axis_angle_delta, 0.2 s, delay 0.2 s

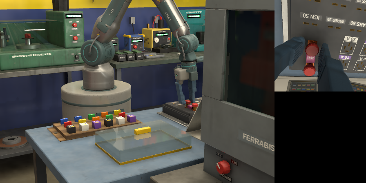R 407 270 76, 1 10 -100, 14 99 10, 31. Base. Camera 1659 -702 499, -85 48 -24, 49 87 0

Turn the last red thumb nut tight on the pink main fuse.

position: -1.2 -0.3 0.8; rotation: 0.01 0.01 1.00 52.0
base: 0.0 0.0 0.0
